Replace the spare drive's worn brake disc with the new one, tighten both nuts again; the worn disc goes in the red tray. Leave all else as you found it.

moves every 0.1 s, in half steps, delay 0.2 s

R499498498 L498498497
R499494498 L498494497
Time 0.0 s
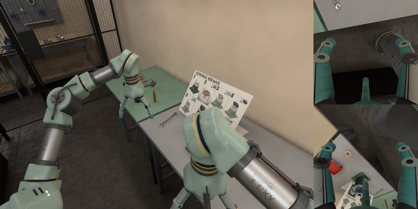C534 R516613307500600500422500563142t500418647i571541647m429541647e552584254 L465618415500600500578500437142t500582647i571459647m429459647e405579384

R499486498e500490503 L499486498e508492501
R498474497e500478503 L499474498e508480501
R496460498e502464503 L499460498e507464502
R496448498e500452503 L498448497e506454501
R499438498e497442502 L498438497e510446497
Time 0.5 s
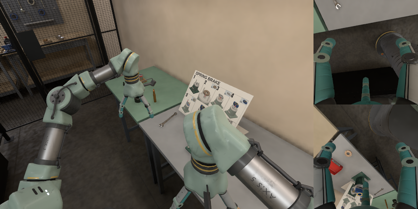C534 R516612307500600500422500563142t500418647i571541647m429541647e552582254 L466616416500600500578500437142t500582647i571459647m429459647e405577384

R499434498e496440501 L498434497e512444496
R499438498e497442500 L498436497e512446496
R499442498e498446501 L498442497e509448498
R499448498e502450503 L499448498e507452502
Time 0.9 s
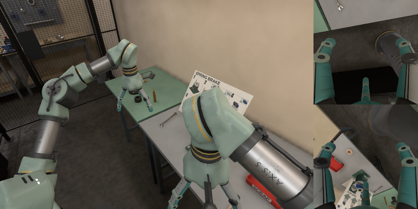C534 R516601307500600500422500563142t500418647i571541647m429541647e551570254 L465605415500600500578500437142t500582647i571459647m429459647e406566383

R499444498e501448504 L499444498e508448501
R498446497e502448503 L499446498e507448502
R498444497e501446502 L498444497e506448501
R498444497e500446503 L498444497e507448502
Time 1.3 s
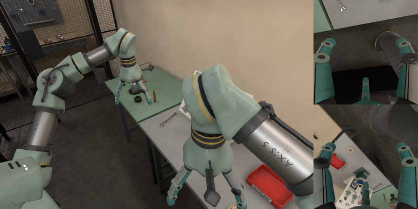C534 R516593307500600500422500563142t500418647i571541647m429541647e551564254 L466597415500600500578500437142t500582647i571459647m429459647e406559383

R499442498e501446504 L498442497e508448501
R497440500e500444503 L498440497e510446500
R497442500e501446504 L499442498e508448501
R496444498e500446503 L499442498e508448501
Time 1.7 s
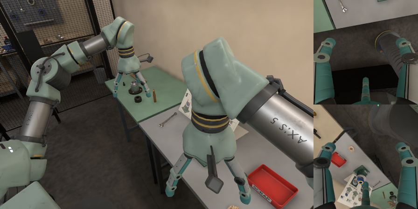C534 R516583307500600500422500563142t500418647i571541647m429541647e551552254 L465587415500600500578500437142t500582647i571459647m429459647e406547383

R498444497e502448503 L498444497e507448502
R498444497e501446502 L498444497e506448501
R499442498e501446502 L498444497e506448501
R499448498e502450503 L496448498e505450503
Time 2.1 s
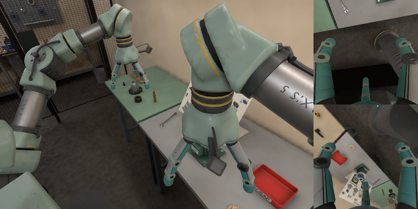C534 R516573307500600500422500563142t500418647i571541647m429541647e551543254 L466577415500600500578500437142t500582647i571459647m429459647e406538383

R499458498e507458505 L496458498e503456508
R499472498e507472505 L498472497e503470508
hold
hold
